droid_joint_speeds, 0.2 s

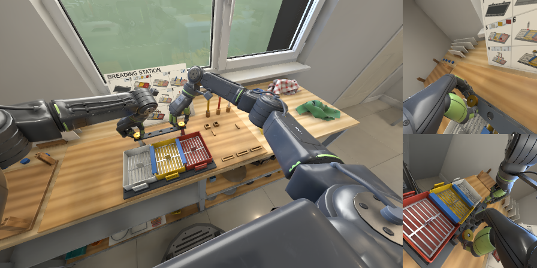R joints 77 25 -71 59 107 -83 -72, 558 -100 926, 1 0 -100, -22 98 -1, 22, tips 15 28 125, 24 64 125, 6 66 126, -10 40 62, -21 39 56. L joints 98 12 -109 80 71 -97 127, 559 101 926, 0 2 -100, -52 -86 -1, 23, tips 16 -27 124, 23 -65 125, 6 -64 125, -10 -40 63, -21 -39 57. Torso joints 403. Base. Camera 99 -28 1369, 62 -23 -75, -35 -94 0

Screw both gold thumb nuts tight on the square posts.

[-0.15, 0.59, -0.07, 1.18, -0.65, 1.13, 2.21, 0.93, 0.001, 0.011, -0.007, -0.001, -0.007, -0.004, 0.000, 0.000, 0.000, 0.000, 0.000, -0.005, -0.003, 0.003, -0.006, 0.14, 0.57, -0.11, 0.85, -0.59, 0.92, -1.17, 0.92, 0.000, 0.000, 0.000, 0.002, 0.006, -0.002, 0.000, 0.000, 0.000, 0.000, 0.000, -0.010, 0.004, -0.005, -0.007, -0.002, 0.000, 0.000, 0.00]
